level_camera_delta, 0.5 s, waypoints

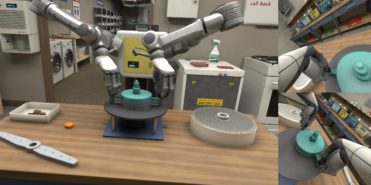R -106 269 839, 0 100 0, 54 0 -84, 22, tips 15 30 134, 25 69 135, 7 68 136, -11 44 71. L 103 269 826, 0 100 0, -54 0 84, 23, tips 15 -30 134, 25 -69 136, 7 -69 135, -11 -43 72. Base. Camera 1245, 1 31 95, 100 -4 0

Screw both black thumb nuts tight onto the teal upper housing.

R500501501501526501481t502519494i498490497m499489495r500500497 L501500500500527501482t502485496i499508498m500507498r500500497 B500500500
